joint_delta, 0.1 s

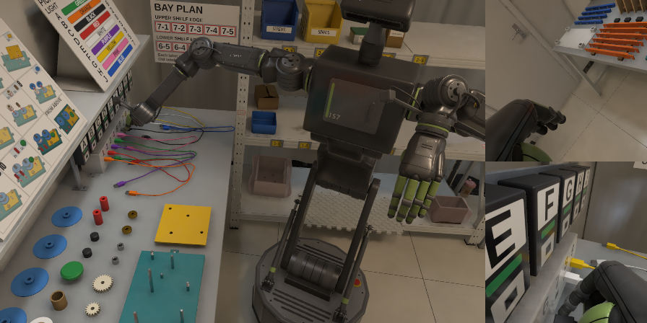R joints 64 92 -111 68 -127 66 -13, 157 -831 50, 13 -52 -84, -91 -40 10, 1, tips 15 36 124, 16 58 125, 7 45 62, -10 43 56, -22 42 51. L joints 103 48 -70 115 76 -98 63, 460 177 372, 0 0 -100, -100 0 0, 96, tips 15 12 123, 21 -106 124, 4 -106 125, -13 -107 122, -28 -104 102. Torso joints 457. Base. Camera 1153 123 889, -73 -32 -60, -44 90 6

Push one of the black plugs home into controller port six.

R498513502529489509517499t508524491i504477490m500500500r500500500l500500500 L500501500501500500500500 B500500500
